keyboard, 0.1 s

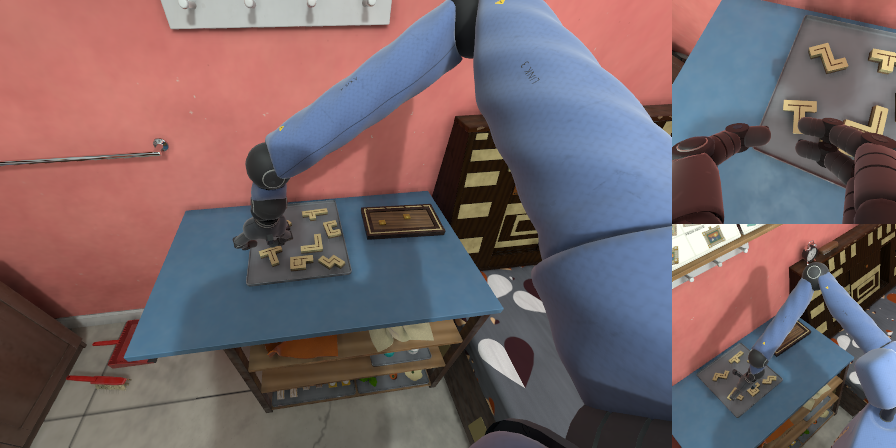R -223 601 564, -29 88 37, 89 11 43, 30, tips 0 -27 159, 15 25 160, -15 25 160. Base. Camera 732, 0 68 73, 100 0 0

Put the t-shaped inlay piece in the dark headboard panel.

> f10 w3 k1 l1 x1
